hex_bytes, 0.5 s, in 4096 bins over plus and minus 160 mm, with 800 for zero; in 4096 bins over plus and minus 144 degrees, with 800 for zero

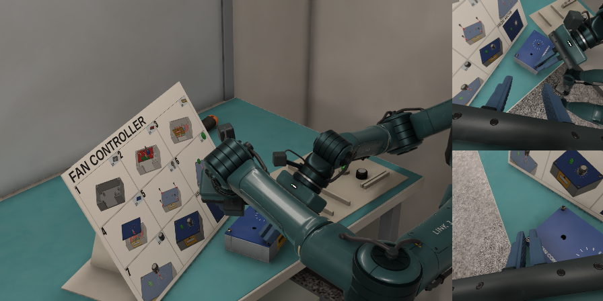R 64 871 1199, -61 70 -36, -50 1 87, 8. L 10 735 1103, 8 77 63, 99 0 -12, 50. Base. Camera 1783, -1 49 87, 100 2 0

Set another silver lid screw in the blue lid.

8197EF81A800800800FFF8008008008008008008AE800800800
